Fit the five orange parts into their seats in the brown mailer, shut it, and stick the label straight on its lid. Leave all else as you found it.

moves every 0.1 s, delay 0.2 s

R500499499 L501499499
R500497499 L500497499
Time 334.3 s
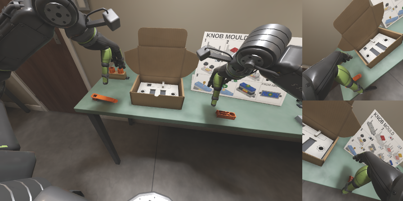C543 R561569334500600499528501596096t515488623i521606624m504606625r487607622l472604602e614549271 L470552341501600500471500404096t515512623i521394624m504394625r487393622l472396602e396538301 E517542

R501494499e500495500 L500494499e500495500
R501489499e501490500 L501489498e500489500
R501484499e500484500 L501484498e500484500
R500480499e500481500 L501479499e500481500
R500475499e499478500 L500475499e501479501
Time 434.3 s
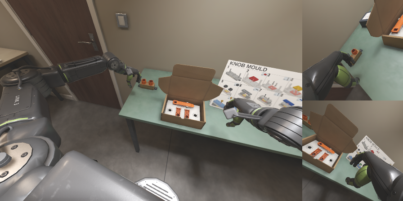C549 R580596311504598517526482595044t515517625i524576626m507576626r490541566l478539559e629574232 L477617389501600501439502421048t514485624i524422625m506421625r490460566l478460559e405560315 E524548

L518503543500483500500
L517506540500484501500
L514511535500485501500
L509518521500490501500
L503521508
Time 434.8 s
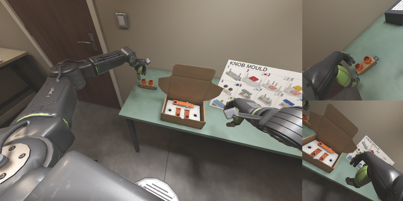C549 R580596311504598517526482595044t515517625i524576626m507576626r490541566l478539559e628573232 L486620412500600499466500406048t514485624i524422625m506421625r490460566l478460559e428562328 E524548

L499515501501499500500
L499506499
hold
L500500499
hold
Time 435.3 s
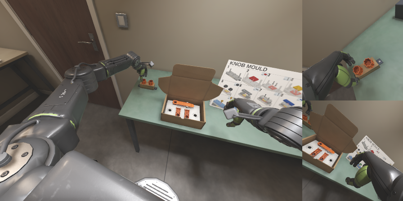C549 R580596311504598517526482595044t515517625i524576626m507576626r490541566l478539559e628573232 L488628416500600500472500404048t514485624i524422625m506421625r490460566l478460559e438566330 E524548

hold
hold
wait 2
L499498498
hold
hold
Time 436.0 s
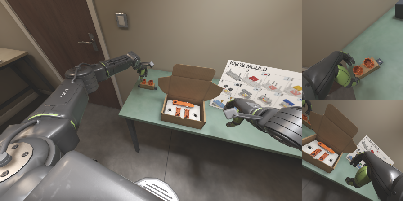C549 R580596311504598517526482595044t515517625i524576626m507576626r490541566l478539559e628573232 L488628416500600500472500404048t514485624i524422625m506421625r490460566l478460559e438566330 E524548

hold
L500499500501495500500
L500500502501490500500
L501501503500487500500
L501502503500486501500
L501505502501489501500
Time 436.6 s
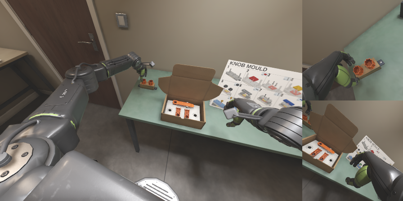C549 R580596311504598517526482595044t515517625i524576626m507576626r490541566l478539559e628573232 L487628417500600500479500402048t514485624i524422625m506421625r490460566l478460559e439566330 E524548

L501508501501493500500
L499512499500497500500
L500512498
L499507499
hold
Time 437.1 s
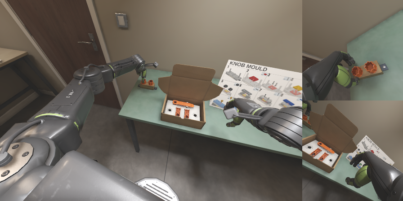C549 R580596311504598517526482595044t515517625i524576626m507576626r490541566l479539559e628573232 L488633418500600500496500400048t514485624i524422625m506421625r490460566l478460559e445568331 E524548

L500499498
Lt501494500i500505500m500505500
hold
Li500505500
Lt500496500i500505500m500504500
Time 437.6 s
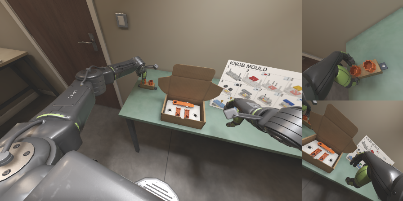C549 R580596311504598517526482595044t515517625i524576626m507576626r490541566l478539559e628573232 L488635418500600500496500400048t514485624i524422625m506421625r490460566l478460559e445569331 E524548

Lt500496500i500504500m500504500
Lt500496500i500505500m500504500
Lt500496500i500505500m500504500
Lt500496500i500505500m500504500
Lt499500500i500505500m500505500
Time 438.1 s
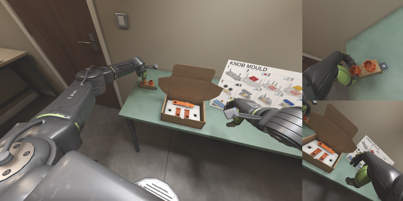C549 R580596311504598517526482595044t515517625i524576626m507576626r490541566l478539559e628573232 L488635418500600500496500400032t515477624i524430625m506429625r490460566l478460559e445569331 E524548

Lt500495499i499502500m500502500
Lt501487497i499504499m500505498r500500498l501500498
Lt502478493i498507497m500508496r500500497
Li499509497m500509496r500500497l501499497
Lt501480494i499510497m500511496r500500497
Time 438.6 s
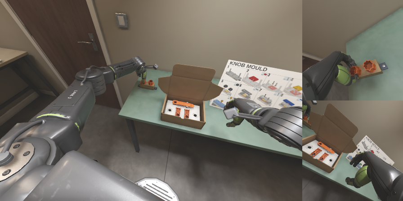C549 R580596311504598517526482595044t515517625i524576626m507576626r490541566l478539559e628573232 L488635418500600500496500400026t515474624i524434626m506432626r490460566l478460559e445569331 E524548

Li499511497m500512496r500500497l500500498
Lr500500497l500500498
Li498509497r500500497l500500498
R502499498 L500497499t500486497i499506499m499508498r500500497l500499498
R513497494 L500487499l500499498e501492502
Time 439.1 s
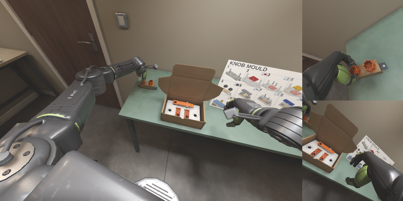C549 R580596311504598517526482595044t515517625i524576626m507576626r490541566l478539559e628573232 L488635418500600500496500400023t516472624i524436625m507432625r490460561l479460555e445569331 E524548

R526495490 L500476498r500499498l500499498
R539494485 L500470498t501486496m500508497l500499498
R547494483 L500469496
R550493482 L503468485r499499499
R549493483 L505470472
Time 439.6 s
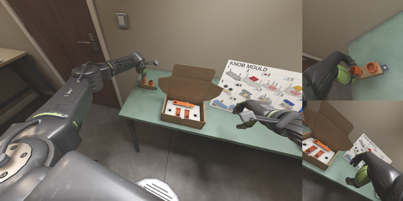C549 R590595307504598517526482595044t515517625i524576626m507576626r490541566l479539559e632570220 L488627418500600500496500400023t515472624i524436625m506432625r490459557l478458552e443564331 E524548

R542494485 L507478460t501485496m500509497r500498499
R532494488 L509485453t501483495i499508498m500510497e473490493
R517497493 L511490450t501480494i498509497m499511496e479491494
R505498498 L512491449
L515492450
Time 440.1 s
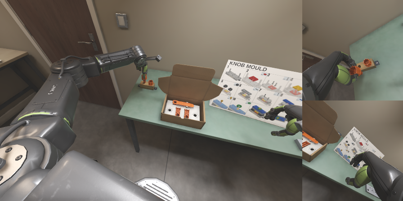C549 R613592300504598517526482595044t515517625i524576626m507576626r490541566l479539559e633560197 L491614405500600501496501400023t515472624i524436625m506432625r490458556l478458551e430558329 E524548

L517494450
L519494450500501500500
L521495451e508498503
R499499499 L525497453e516497506
L529498455e524500508
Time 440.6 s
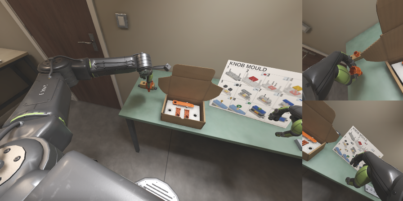C549 R616592299504598517526482595044t515517625i524576626m507576626r490541566l479539559e633560196 L500610375500600501495501400023t515472624i523436625m505433625r490457556l478458551e425557327 E524548

L533499458e531502509
L536499460e538503509
L540500465t501486496i500505498m500508497e544502508
L543501470499501500500t501484495i500506498m500509496e550504505
L546501477t501482494i499508498m500510496e551504502
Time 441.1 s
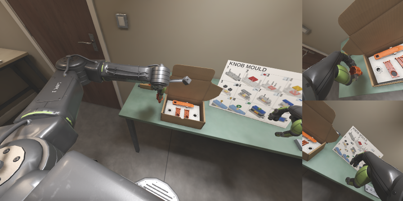C549 R616592300504598517526482595044t515517625i524576626m507576626r490541566l479539559e633560196 L515609354500600500495500400023t515472624i523436625m505433625r490457556l478458551e438557332 E524548

L548502484t501484495i499506498m500509496r499499500e553503498
L550501490t500486496m500508497e551502495
L550499496t501485496m500509497e551501491
L550499501t501483495i499507498e549500488
L549500505500501499500t501481494i499508498m500511496e547500485
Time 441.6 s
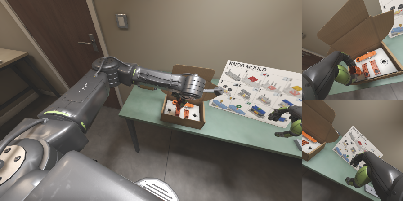C549 R616592299504598517526482595044t515517625i524576626m507576626r490541566l479539559e632560196 L543611341499600499494499400023t515472624i524436625m506433625r490457556l478458551e466558332 E524548

L539510506t501480494e536505486
L526520505
L511527503
L502524501
L498517500t501483495i499507498m500510496
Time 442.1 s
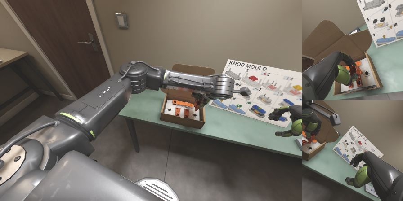C549 R615591299504598517526482595044t515517625i524576626m507576626r490541566l479539559e632560197 L566615343499600499494499400023t515472624i524436625m506433625r490457556l478458551e487560326 E524548

L498507500t501486497i499505499m500508497
hold
hold
Lt501486496
hold
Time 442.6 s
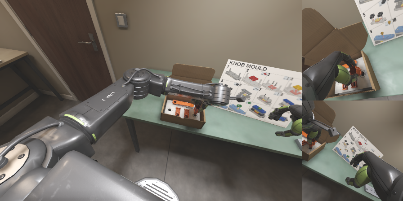C549 R615591299504598517526482595044t515517625i524576626m507576626r490541566l479539559e632560196 L567623344500600499493499400023t515472624i524436625m506433625r490457556l478458551e489564324 E524548

hold
hold
hold
R497499500 L498499500
hold
hold
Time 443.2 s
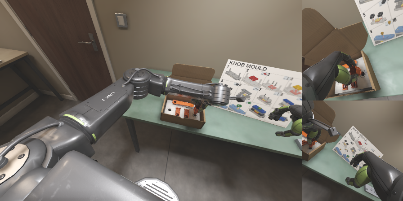C549 R615591300504598517526482595044t515517625i524576626m507576626r490541566l479539559e632560197 L567623344500600499494499400023t516472624i524436625m506433625r490457556l478458551e488564325 E524548

hold
L499503500499502501500
L499506500498503501500
L499507499
L499507499499501500500
L499507499
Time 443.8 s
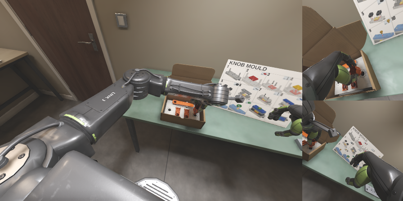C549 R615591300504598517526482595044t515517625i524576626m507576626r490541566l479539559e632560197 L567624344499600498491498400023t516472624i524436625m506433625r490457556l478458551e488565325 E524548

L498508499t501485495i499506498m499508497
L498508500t501482495i499506498m499509497
Lt501480494i499507498m499510497
Lt501479494
hold
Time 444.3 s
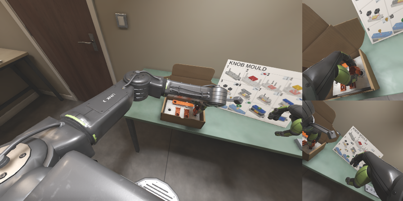C548 R615591300504598518526482595044t515517625i524576626m507576626r490541566l479539559e632560198 L567626344499600497490497401022t516473624i524437625m506434624r490457556l478458551e489566325 E524548

hold
L497502499
L497498499
L498494500
L498489499
L498490499t500487497i499505499m500508498
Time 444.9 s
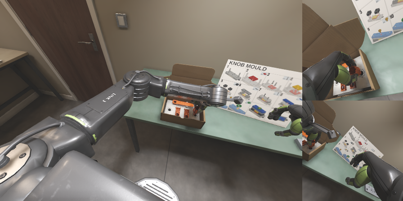C549 R615591300504598517526482595044t515517625i524576626m507576626r490541566l479539559e632560197 L567626344499600497490497401022t516472624i524436625m505433624r490457556l478458551e488566325 E524548

hold
L499498499
hold
hold
hold
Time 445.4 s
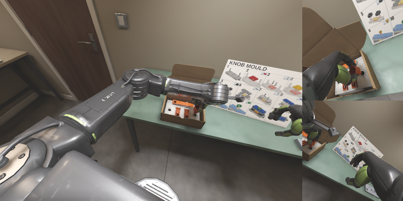C549 R615591300504598518526482595044t515517625i524576626m507576626r490541566l479539559e632560197 L567623344499600497490497401023t516472624i524436625m505433625r490457556l478458551e488565325 E524548

L498501498502495499500e506499497
L498504497503491499500
L498507498503491499500
L498508498502493499500
L498508499
L498508500501499500500
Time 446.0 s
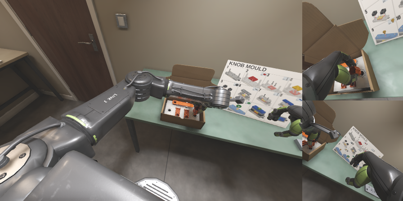C549 R615592300504598517526482595044t515517625i524576626m507576626r490541566l479539559e632560197 L567625343499600500499500400023t516472624i524436625m505433625r490457556l478458551e490566323 E524548

L499505500e501509497
L499502499e501511497
L498501499t499484495i499507498m500509496
Lt500482494m500510496
Lt500480493i499508497m500511496
